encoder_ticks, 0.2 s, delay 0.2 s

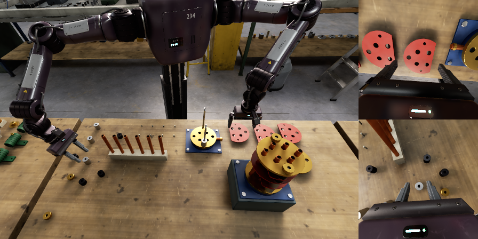R joints 89 98 -121 79 -49 35 -161, 340 -557 70, 27 42 -86, 84 -54 0, 44. L joints 98 41 -126 106 -62 0 -47, 416 205 70, -6 3 -100, -34 -94 0, 110. Torso joints 840. Base. Camera 855 -224 736, -65 16 -75, 29 96 -4
3066,3159,670,2942,1488,2444,214,44,3164,2514,614,3258,1346,2050,1514,110,840,0,0,2048

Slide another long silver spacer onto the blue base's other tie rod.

3057,3145,651,2933,1521,2453,228,44,3164,2513,614,3257,1346,2050,1514,110,840,0,0,2048
